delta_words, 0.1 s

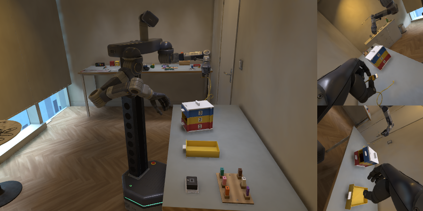R 6 478 1141, 43 90 -11, 49 -13 86, 33, tips 15 23 124, 21 71 126, 4 71 125, -12 71 121, -28 74 109. L 362 449 1766, -6 95 -29, 24 30 92, 4, tips 18 -33 107, 19 -59 109, 6 -45 62, -11 -42 56, -22 -42 51. Base. Camera 1570, -1 36 93, 100 4 0

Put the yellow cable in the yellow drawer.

R right 0 close 1t500501500i500500500m500500500r499500500l500500500 L left 2 up 49 near 3 tipnear 2 ccw 9 close 4t500494497i501509495m500501501r500500500l500500500 B500500500
